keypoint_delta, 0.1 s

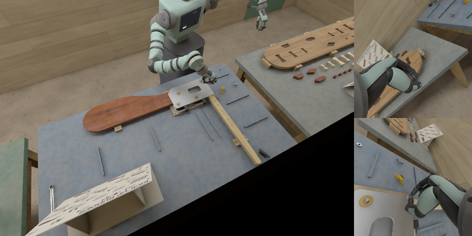R 174 750 692, 0 100 0, 99 0 -17, 3, tips 14 27 90, 16 48 92, 6 38 53. L 572 695 1166, 0 100 -1, -46 1 89, 12, tips 13 -27 104, 18 -52 105, 3 -52 105. Base. Camera 845, -2 85 52, 100 3 0

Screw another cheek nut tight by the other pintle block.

R462501462505499499496499501t501508497i501493497m500500500 L500500499498500505502500497t500500500i500500500m500500500 B500500500
